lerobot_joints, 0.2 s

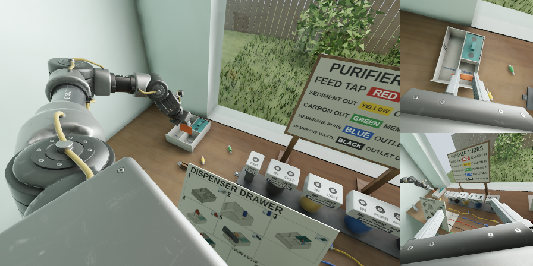R joints 65 109 -67 117 -17 42 -94, 411 -459 462, 58 74 -35, 76 -65 -10, 110. L joints 71 78 -92 100 -45 -24 -60, 508 573 155, 47 13 -87, 27 -96 0, 27. Torso joints 839. Base. Head 46 45. Camera 106 58 740, 49 50 -71, 72 -70 0
{"right_j1.pos": 64.9, "right_j2.pos": 109.4, "right_j3.pos": -67.4, "right_j4.pos": 117.1, "right_j5.pos": -16.8, "right_j6.pos": 41.7, "right_j7.pos": -93.6, "right_grip.pos": 100, "left_j1.pos": 70.5, "left_j2.pos": 78.0, "left_j3.pos": -92.1, "left_j4.pos": 100.1, "left_j5.pos": -44.6, "left_j6.pos": -23.7, "left_j7.pos": -60.3, "left_grip.pos": 25, "t1.pos": 839.0, "forward.pos": 0.0, "left.pos": 0.0, "turn_left.pos": 0.0, "pan.pos": 45.8, "tilt.pos": 45.3}

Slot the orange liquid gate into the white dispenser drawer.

{"right_j1.pos": 64.9, "right_j2.pos": 109.3, "right_j3.pos": -67.4, "right_j4.pos": 117.1, "right_j5.pos": -16.9, "right_j6.pos": 41.7, "right_j7.pos": -93.6, "right_grip.pos": 100, "left_j1.pos": 71.8, "left_j2.pos": 74.3, "left_j3.pos": -92.1, "left_j4.pos": 86.8, "left_j5.pos": -43.3, "left_j6.pos": -16.6, "left_j7.pos": -67.1, "left_grip.pos": 0, "t1.pos": 838.9, "forward.pos": -0.1, "left.pos": 0.0, "turn_left.pos": 0.0, "pan.pos": 45.8, "tilt.pos": 45.3}
